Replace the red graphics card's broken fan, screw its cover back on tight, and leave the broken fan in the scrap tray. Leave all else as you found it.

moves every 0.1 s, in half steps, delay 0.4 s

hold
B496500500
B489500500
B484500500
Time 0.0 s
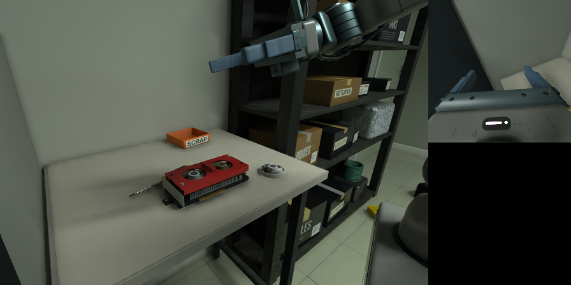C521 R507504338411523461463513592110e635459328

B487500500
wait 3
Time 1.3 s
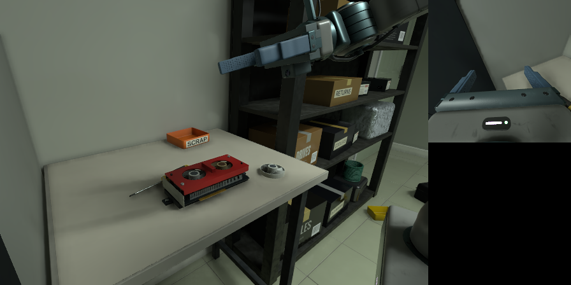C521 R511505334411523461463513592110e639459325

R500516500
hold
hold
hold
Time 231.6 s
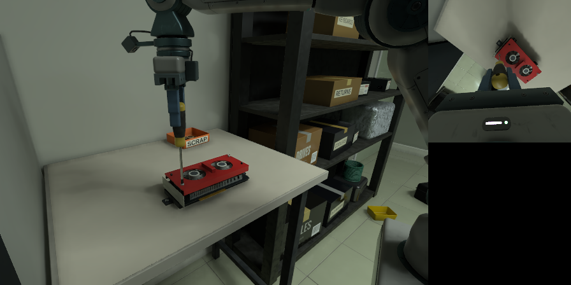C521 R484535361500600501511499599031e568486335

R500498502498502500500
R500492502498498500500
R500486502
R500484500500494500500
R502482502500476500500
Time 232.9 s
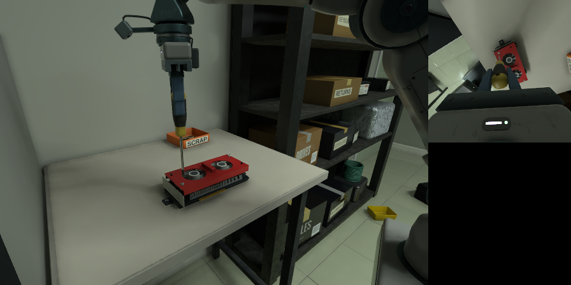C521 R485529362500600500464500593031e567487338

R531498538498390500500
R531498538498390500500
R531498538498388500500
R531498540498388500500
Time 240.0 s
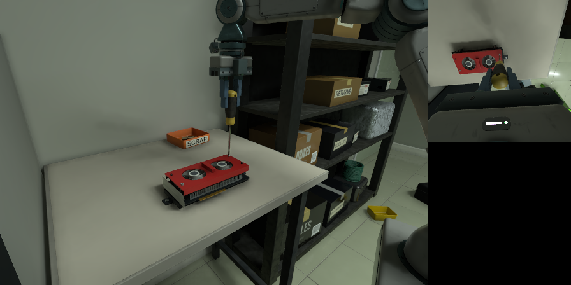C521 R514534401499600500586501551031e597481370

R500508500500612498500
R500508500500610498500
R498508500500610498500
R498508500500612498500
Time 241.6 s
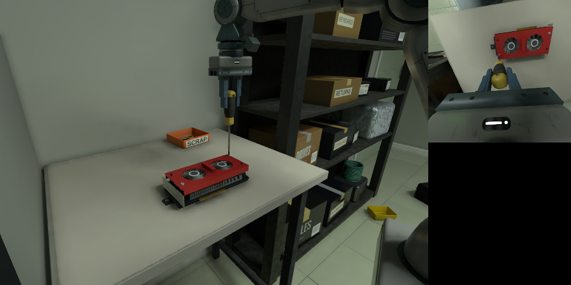C521 R514534401500600500412500452031e590478358

R500508502502610498500
R500508502502612498500
R500508500502612498500
R502508500502612498500
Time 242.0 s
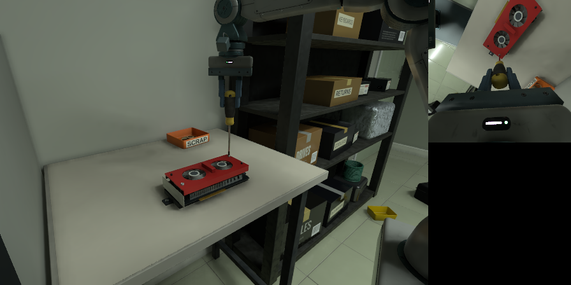C521 R514534401500600500404500529031e589478356

R502508502502612498500
R500508502499610496500
R500508502499598496500
R500508500502584498500
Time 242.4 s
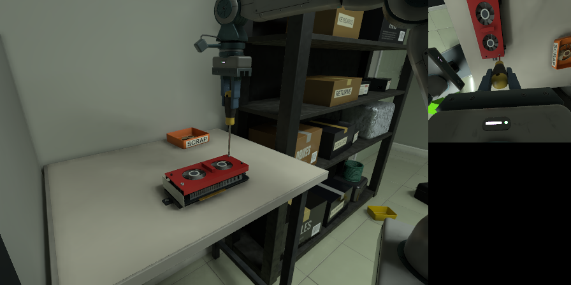C521 R514534401499600500453499588031e588478354

R500508500502564498500
R500508500500546498500e484506486
R500508502500526498500e484506484
R500508500
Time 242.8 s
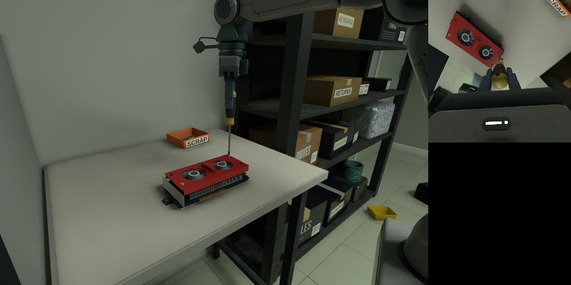C521 R514534402499600500517500599031e586478352

hold
hold
R500498500
R500490500500494498500
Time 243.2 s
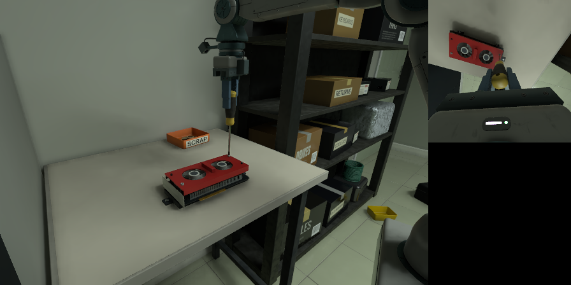C521 R514534401499600500550500587031e584479349

R500486500500482500500
R500490500500468500500
R500494502498448500500
R500498502498430500500
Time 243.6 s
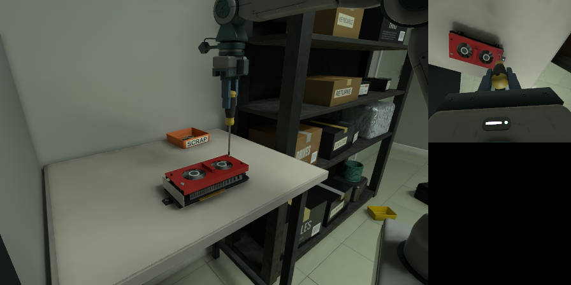C521 R514534402500600500550500587031e584479349

R502498500498410502500
R502498498498396502500
R500498500498390502500
R500500502500390500500
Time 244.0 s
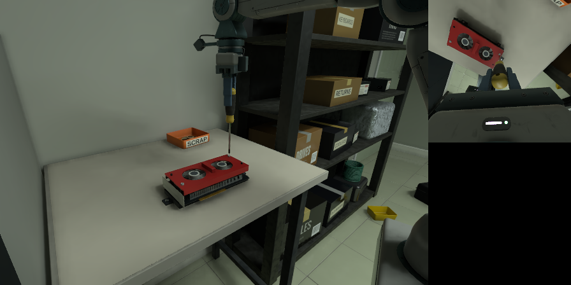C521 R514532402500600500523500597031e584479350

R500500500500388500500
R500500498498388500500
R500498500498388500500
R500498500498388502500
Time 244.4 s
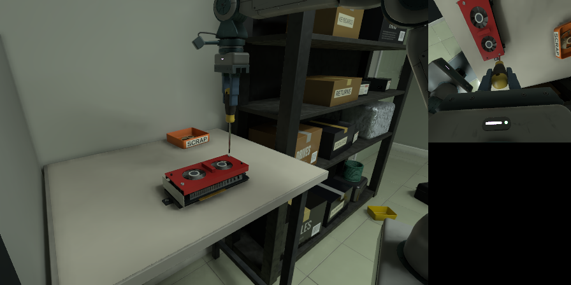C521 R514532402500600500451500587031e586479351

R500498500498388502500
R500500500498388500500
R500500500498388500500
R500500500498388500500
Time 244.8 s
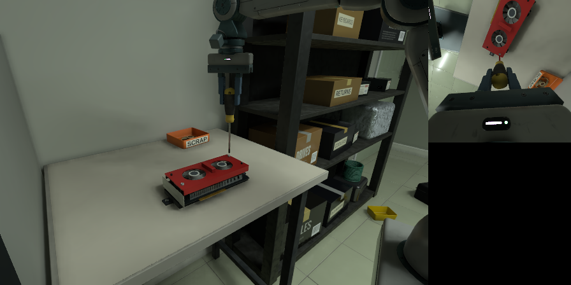C521 R514532402500600500403500525031e587479353

R502498500498388502500
R500498500500386502500
R500498500500386502500
R500498500498388500500
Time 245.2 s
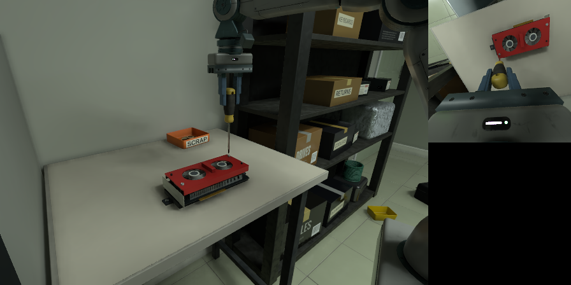C521 R514532402500600500415500447031e588479356

R500500500498388500500
R500500500500388500500
R502498498500388502500
R502498500498388502500
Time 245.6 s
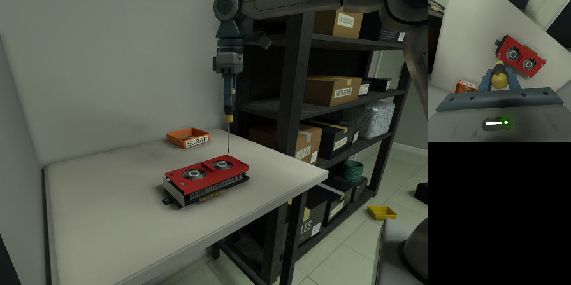C521 R514532402500600500480500402031e590479358

R500498500498388500500
R500498500498388500500
R500498500498388502500
R502498500498388502500
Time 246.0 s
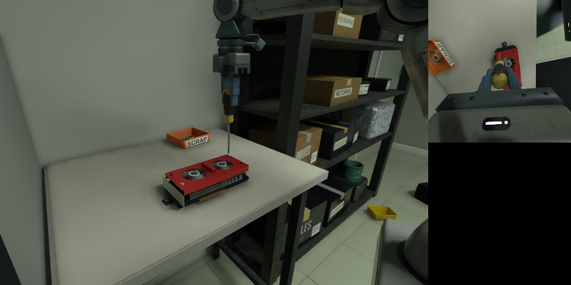C521 R514532401500600500557500418031e591479360

R500500500500388502500
R500500500500388500500
R500498500498388500500
R500498500498392502500
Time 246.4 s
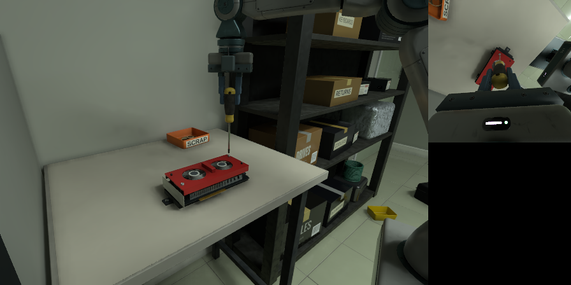C521 R514532402500600500599500485031e592479363

R500500500498418502500
R502500500500448500500
R500498500500462500500e506504513
R500498500500466500500e512510533
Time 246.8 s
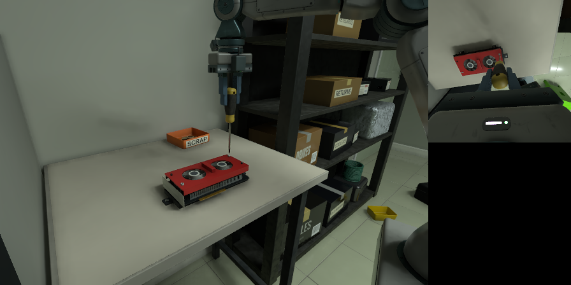C521 R514532402500600500585500553031e594480366

R500498500500474500500e515514542
R500498502498486500500
R500498500
hold
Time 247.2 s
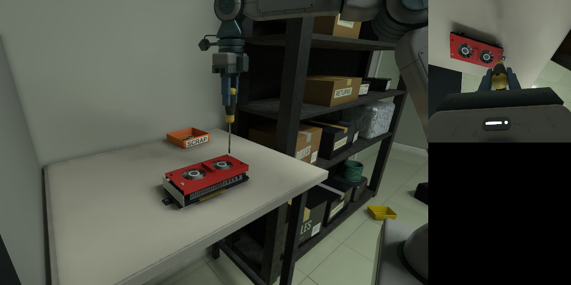C521 R514532401500600500549500587031e595481368

hold
R500502500
R500506500
R500512500
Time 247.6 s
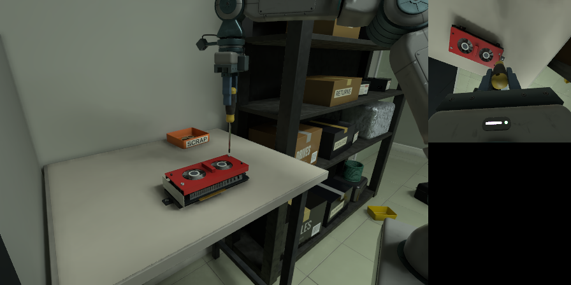C521 R514532402500600499541500591031e597483374

R500514500502502500500
R502510500502516500500
R502504500500532500500
R500504500500552500500
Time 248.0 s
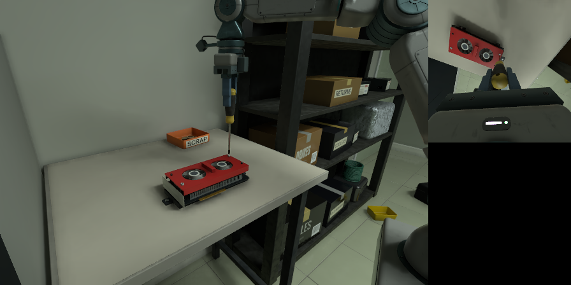C521 R514533402500600499541500591031e597483374

R500504500500570498500
R500504500502590498500
R500504500500604498500
R500506500502610498500
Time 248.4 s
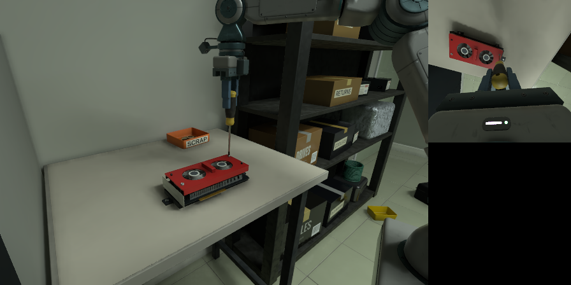C521 R514534402499600500555500584031e597482373

R500506500502610498500
R500506500502612498500
R500506500500612500500
R500506500500612500500
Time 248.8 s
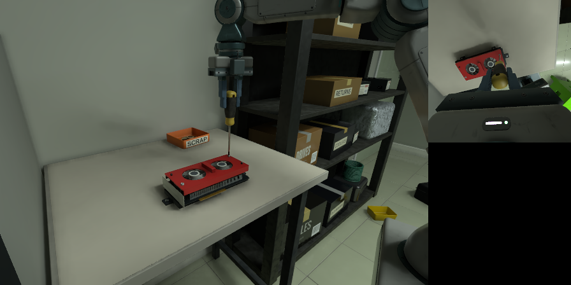C521 R514534402500600500595500533031e596481370

R498506500502610498500
R498506500502610498500
R498506500502612500500
R500506500502612500500
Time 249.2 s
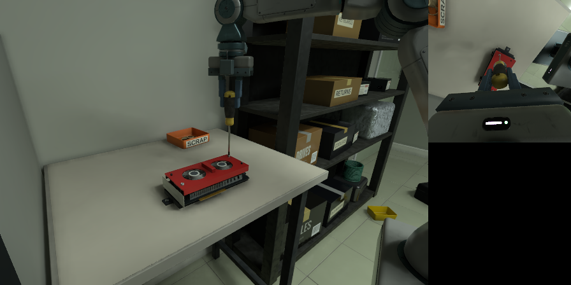C521 R514534402500600500590500456031e594480366

R498506500502612500500
R498506502502612500500
R500506502502612500500
R500506502502610500500
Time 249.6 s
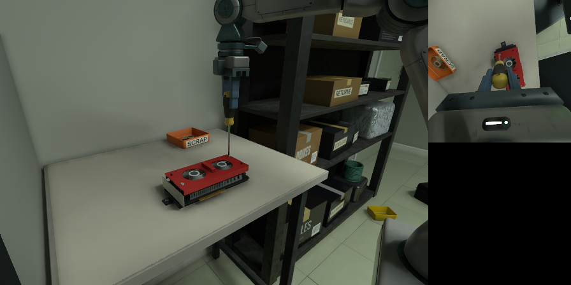C521 R514534401500600500531500405031e592479362

R500506502502610500500e497500494
R498506502502612500500
R498506502502612498500
R498506500502612498500
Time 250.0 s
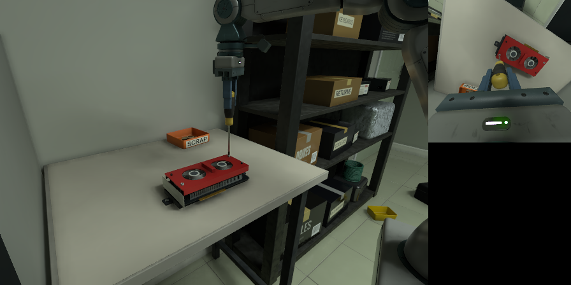C521 R514534401500600500463500407031e591479360

R500506500502612500500
R500506502502612500500
R500506502502610498500
R500506502502610498500
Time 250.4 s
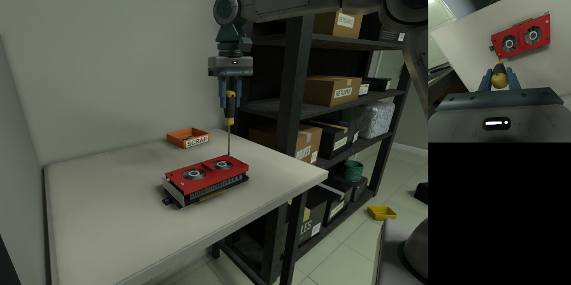C521 R514534401500600499405500470031e590479358

R500506500502612498500
R500506500502612498500
R500506500502612498500
R500506500502612498500
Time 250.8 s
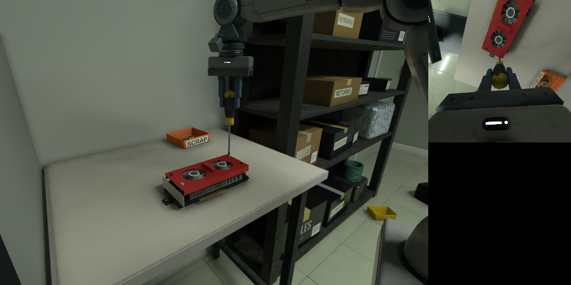C521 R514534402500600499412500547031e588478356

R500506500502610498500
R500506500502598498500
R500506500500582498500
R500506500500564498500
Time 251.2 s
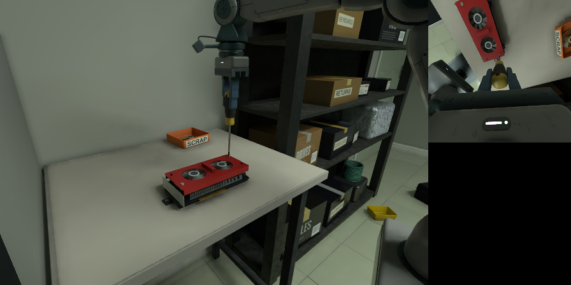C521 R514534401499600500472500596031e587478353

R500506500500548498500e486502486
R500506498500526498500
hold
R500504500
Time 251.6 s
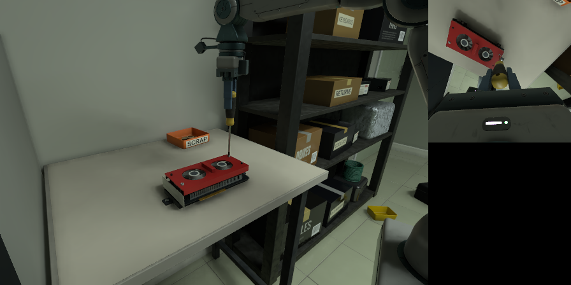C521 R514534402499600500536500593031e586478351

hold
hold
R500496500500498500500
R500490500500494500500
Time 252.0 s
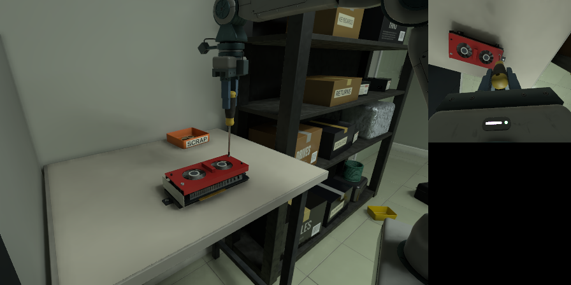C521 R514534401500600500550500587031e584478349

R500488500500484500500
R500490502500470500500
R500494502498448500500
R500498500498428500500
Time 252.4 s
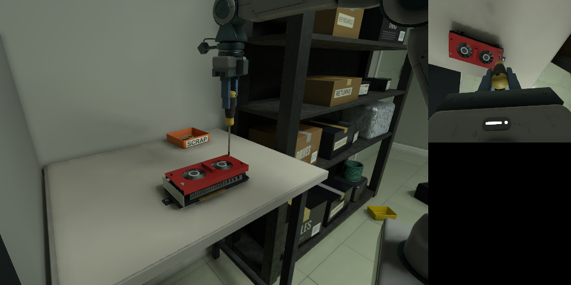C521 R514534402500600500549500587031e584479349

R502498500498410502500
R500498498498396502500
R500498500500390502500
R500500500500388500500
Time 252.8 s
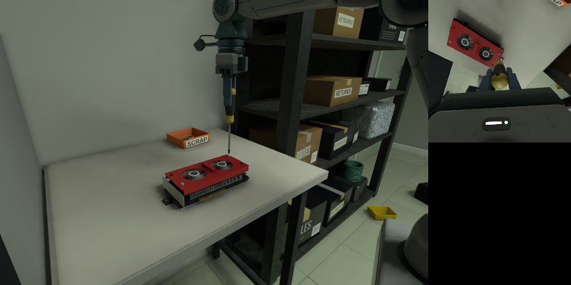C521 R514532402500600500529500596031e584479350

R502500500498388500500
R500498500498388500500
R500498500498388502500
R500498500498388502500
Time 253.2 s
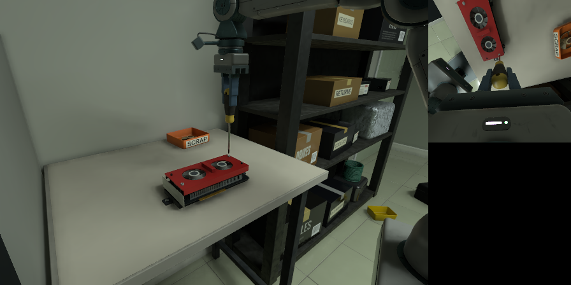C521 R514532402500600500451500587031e586478352

R502500502498388500500
R500500500498388500500
R500500500500388500500
R500498500500388502500
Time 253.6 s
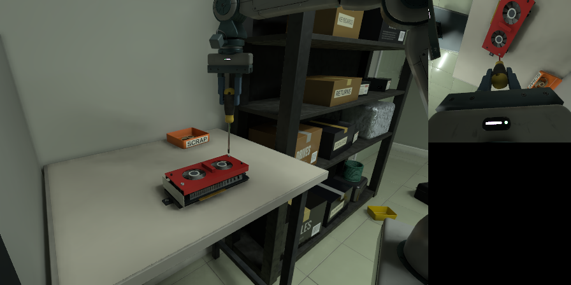C521 R514532402500600500403500524031e587478354

R500498500498388502500
R502498500498388500500
R500498500500388500500
R500498500500388500500
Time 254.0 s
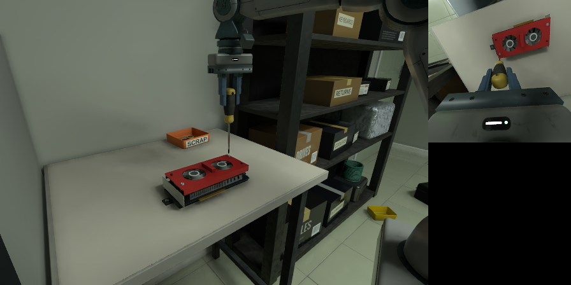C521 R514532402500600500415500447031e588478356

R500498500498388500500
R500500500498388500500
R500500500498388502500
R502498500498388502500
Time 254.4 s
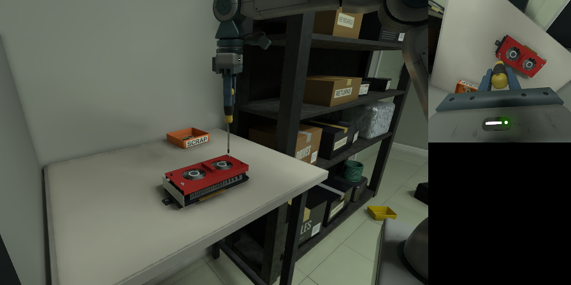C521 R514532402500600500480500402031e590479358

R502498500498388502500
R500500500500388500500
R500500500500388500500
R500498500498388502500
